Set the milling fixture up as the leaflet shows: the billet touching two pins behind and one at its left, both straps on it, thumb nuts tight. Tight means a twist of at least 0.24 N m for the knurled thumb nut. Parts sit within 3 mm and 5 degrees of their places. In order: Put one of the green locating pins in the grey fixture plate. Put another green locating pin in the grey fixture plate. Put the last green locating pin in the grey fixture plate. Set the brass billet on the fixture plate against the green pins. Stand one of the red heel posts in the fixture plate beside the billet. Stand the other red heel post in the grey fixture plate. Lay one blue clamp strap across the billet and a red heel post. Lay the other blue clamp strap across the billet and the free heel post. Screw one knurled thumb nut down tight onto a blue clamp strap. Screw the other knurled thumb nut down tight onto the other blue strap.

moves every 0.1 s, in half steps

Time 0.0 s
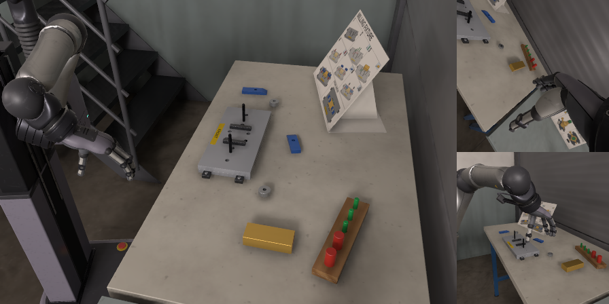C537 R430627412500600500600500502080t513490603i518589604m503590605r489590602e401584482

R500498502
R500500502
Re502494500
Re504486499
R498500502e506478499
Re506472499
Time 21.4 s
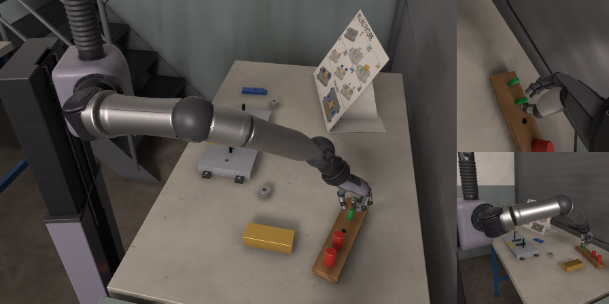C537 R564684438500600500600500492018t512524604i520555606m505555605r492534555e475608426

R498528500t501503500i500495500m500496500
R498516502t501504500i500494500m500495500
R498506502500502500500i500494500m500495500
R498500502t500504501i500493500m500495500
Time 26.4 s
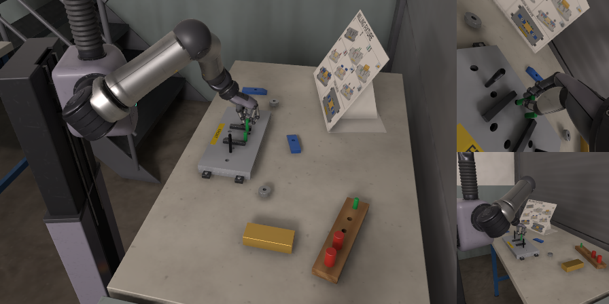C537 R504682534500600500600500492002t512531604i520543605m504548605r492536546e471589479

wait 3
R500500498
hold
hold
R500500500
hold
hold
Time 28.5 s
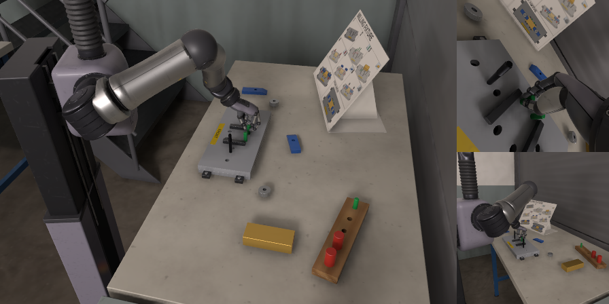C537 R505688534501600500600499492001t512531604i520543605m504548605r492536546e474595478

hold
hold
Rt500507497i499498499m500494497
R498502500t500499500i500501500m500499500
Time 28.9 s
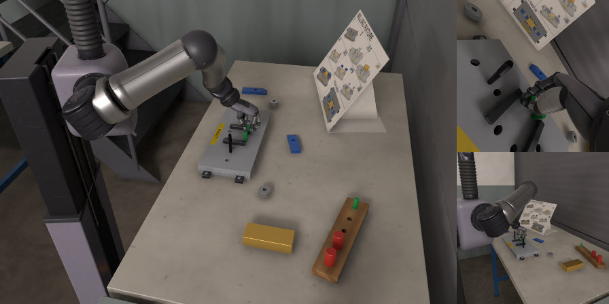C537 R505688534501600500600499492001t512531604i520543605m504548605r492536546e474595479

Rt500499500i500502500m500502500
R500498500t500498500i500503500m500503500
R500480500t500497500i500504500m500504500
R500460500500500502500t500494500i501511500m500506500r500499502
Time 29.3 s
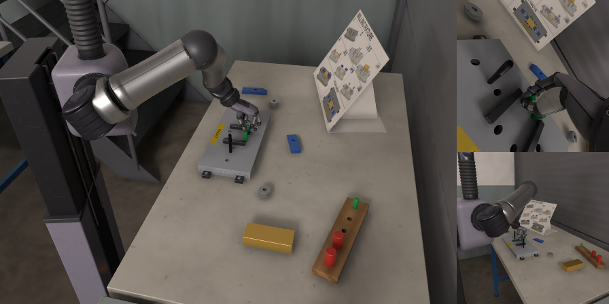C537 R505687534501600500600499492007t512528604i520545605m504551605r492536546e474595478

R500446498i500510500m501505500r500498505
R505444493t501497501m501503500r500497505
R519452473m501500500r500498505
R538460450r500500504
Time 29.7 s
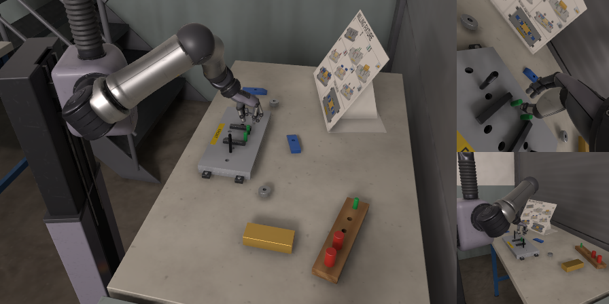C537 R506678533500600500600500492019t512523605i520555605m505555605r492533552e473589474

R556470422r500501504
R570476402
R576480392
R579484390
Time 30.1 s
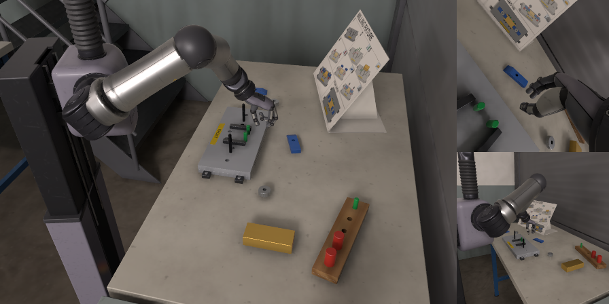C537 R515674520500600500600500492019t513523605i520555605m505555605r492534555e474586461

R581488387
R581492387
R581494387
R581496387
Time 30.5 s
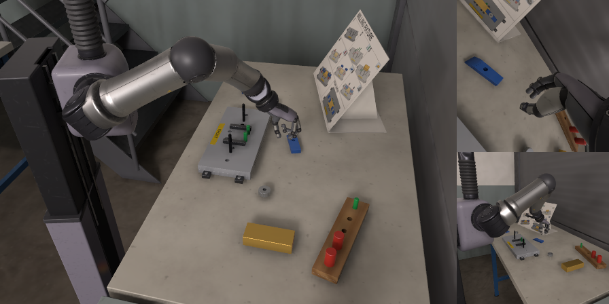C537 R531672499500600500600500492019t513523605i520555605m505555605r492534556e474587447

R581498389
R581500389
R581502387
R581502387
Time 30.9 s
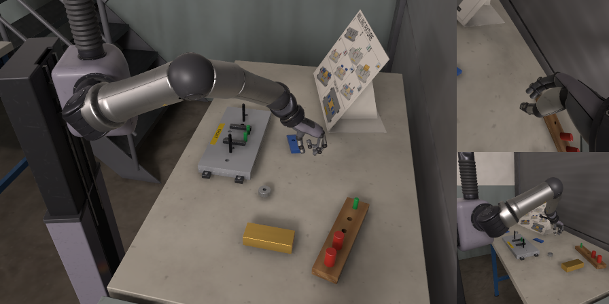C537 R546672480499600500600501492019t513523605i520555605m505555605r492534556e473591437

R581506387
R579508390
R577512396
R570514402
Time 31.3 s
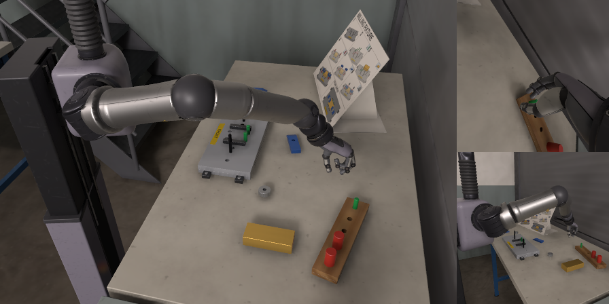C537 R560674461499600500600501492019t513523605i520555605m505555605r492534556e475600431

R556516422
R542518439
R526520463
R514522480
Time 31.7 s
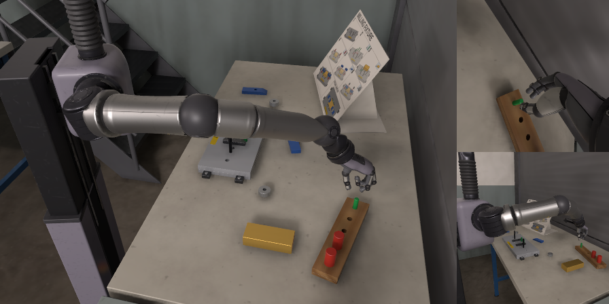C537 R568677449499600500600501492019t513523605i520555605m505555605r492534556e477609431

hold
hold
R498500500
hold
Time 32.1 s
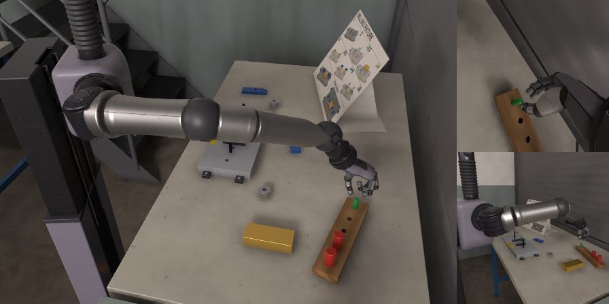C537 R570680448500600500600500492019t513523605i520555605m505555605r492534556e478611431

hold
R498498502
hold
R498502502
R497512505
R497524505500502498500
R497536505
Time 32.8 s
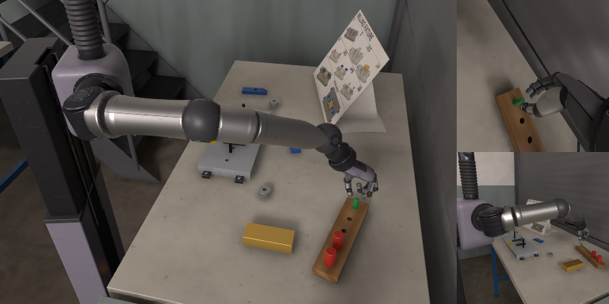C537 R570682448500600500600500491019t513523605i520555605m505555605r492534556e478612432

R497536503500500498500
R498532502500498500500
R498522502t500507500i500497501m500495500
R498510502500500500500
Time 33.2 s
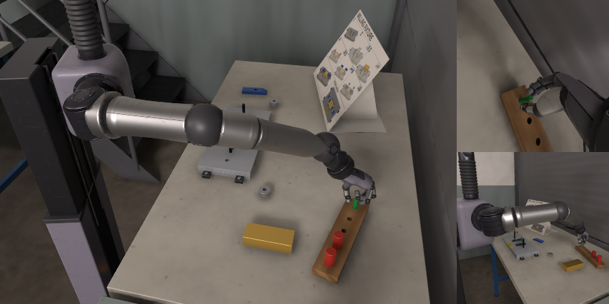C537 R570687448500600500600500492019t513524605i520555605m505555605r492534556e479616432

Rt500507499i500496500m500495500
Rt500507500i500494500m500495500
Rt500504500i500494500m500495500
Rt500500499i500494500m500500499
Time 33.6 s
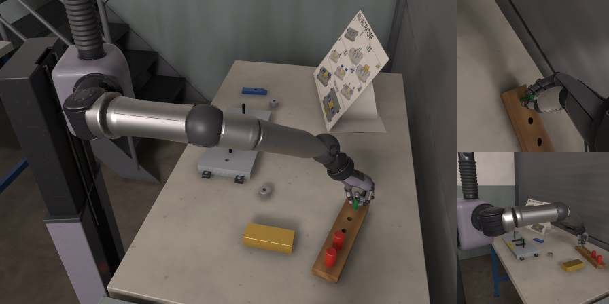C537 R570688448500600500600500491006t513530606i520549606m505549606r492534556e479616433

Rt500500499i500493499
Rt501511497i499497499m500495498
Rt501517495i499496498m500492498r500500497
Rt502518495m500492498
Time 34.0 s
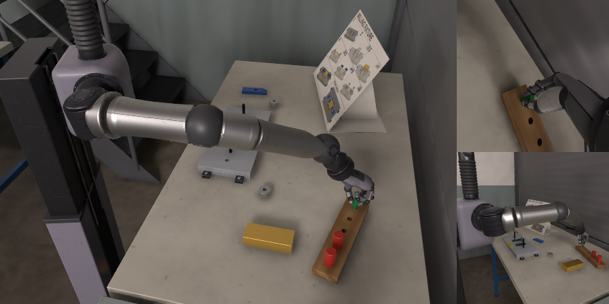C537 R570688448500600500600500491004t513532605i520547606m505549606r492534555e479616433

R497496503t501515495i499495498m500491497
Ri498494497m499490495r500500498
R497496505t501513495r500500498
Rr500500498
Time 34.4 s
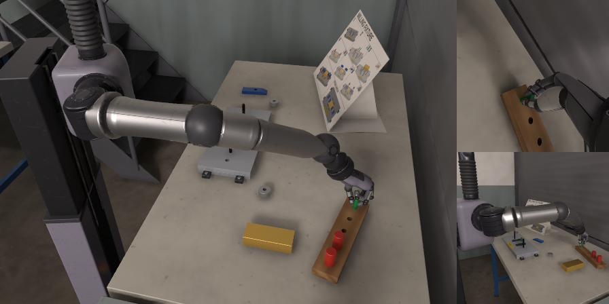C537 R570688448500600500600500491003t513532605i520547605m505549606r492534552e479616432

hold
Rt501514495i499494498m500491496r500500498
hold
R498494502
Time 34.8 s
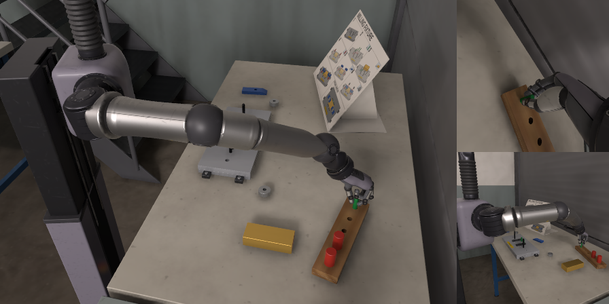C537 R570688448500600500600500491003t513532605i520547605m505549606r492534550e479616433

R498478502t500514495r500501498
R497456503
R490430510
R483414524
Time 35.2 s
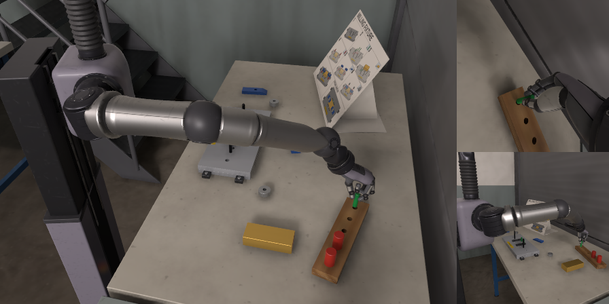C537 R569683449500600500600500492003t513532605i520547605m505549606r492535548e478612431

R466410549t500516494r500501499
R449414573t500514495i499495498
R433426593
R425438605t500516494i499494498
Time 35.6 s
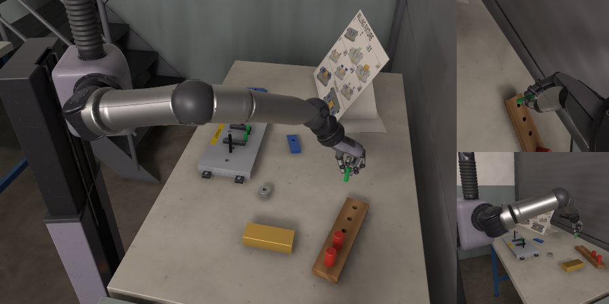C537 R564670457501600500600499491003t513532605i520547605m505549606r492536547e474599430

R422452610t501517493m500490495
R421460612t501519492i498492497m500489494
R421468614
R420472617
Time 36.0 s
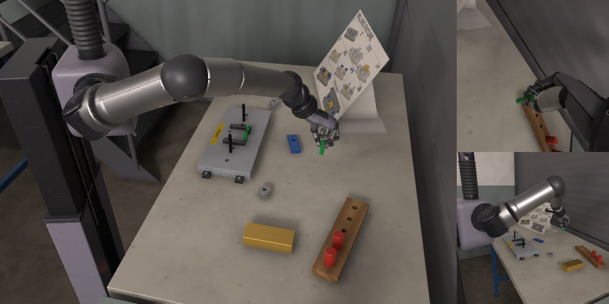C537 R549661478501600500600499491003t513533605i520547605m506550606r492536547e471588435

R418476617500500502500t500516494i498494498m498489495
R418480617t500514495i498495498m498490496
R418486617
R418490617t501513495
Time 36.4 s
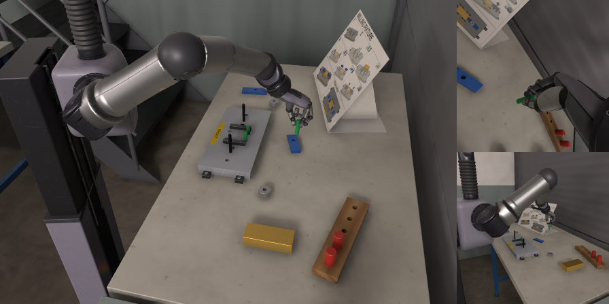C537 R535658497500600500600500491003t513533605i520547605m505549606r492536547e469581445

R420492617
R418496617t501515494i499494498m500490495
R418498617t500514495
R418502617i499495498
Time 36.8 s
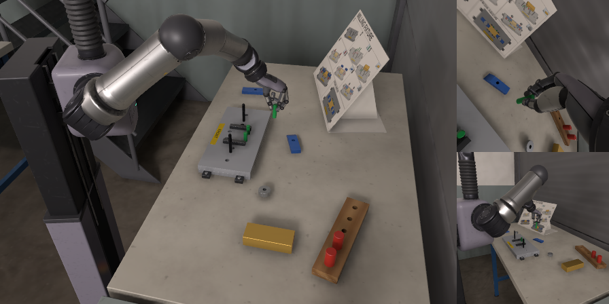C537 R523657514500600500600500491003t513532605i520547605m505549606r492536547e468578458

R420506617t500515494i499494498e485496596
R419510615t501517494m499489495
R421518612t501519492i498493497m499488494
R426524605
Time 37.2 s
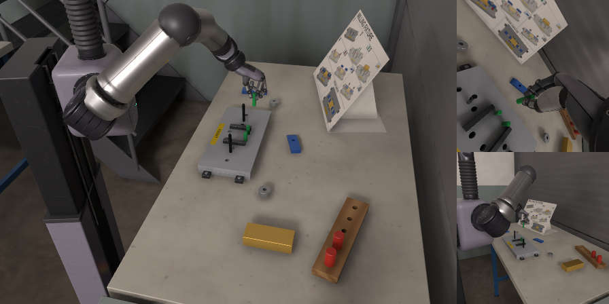C537 R507658537500600500600500491002t513533605i520547605m505549606r492536547e465578474

R443530581e497530566
R464536549t501518493e513540538
R483556522e531556518
R495578507t500513496i499495499m500490496e543572507
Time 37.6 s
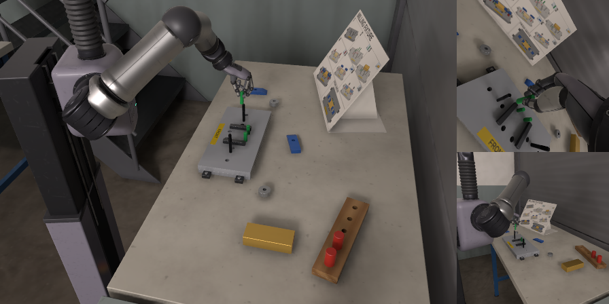C537 R500665547500600500600500491002t513533605i520547605m505549606r492536547e467585483

R498584502e542578505
R498578500t500513495e535572502
R498560500t500514495e525558502
R498544500e518544500
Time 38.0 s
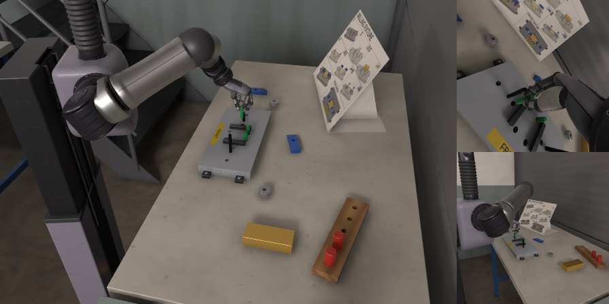C537 R500678548500600500600500491003t513532605i520547606m506549606r492536547e473597483

R498524500e510528500
hold
hold
R498500498
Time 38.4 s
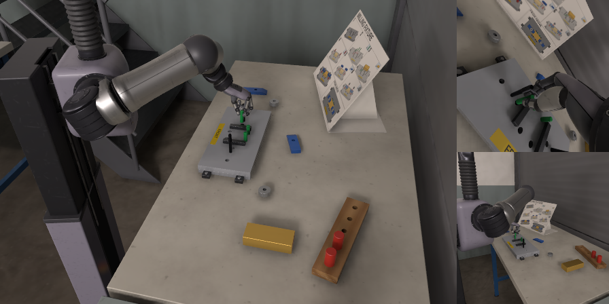C537 R499682548500600500600500491003t513532605i520547606m506549606r492536547e474600483

hold
hold
R500500498500500498500
R502504498497500497500e502508502
R501508496e505514503
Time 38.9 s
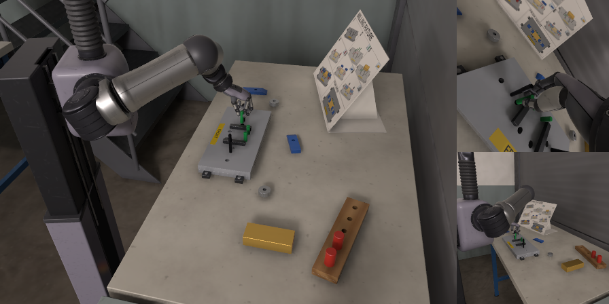C537 R500682547501600499600499491003t513532605i520547606m506549606r492536547e474600483

R502512498497500497500e508520498
R500512498e508522498
R500514500e506518499
R498514500e506520499
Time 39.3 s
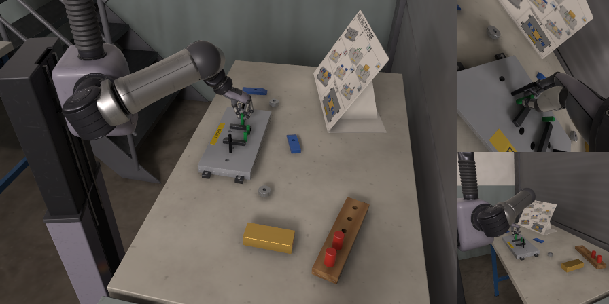C537 R500685547502600499600498491003t513532605i520547606m506549606r492536547e476604483

R498514500
R496514501
R498512500
hold
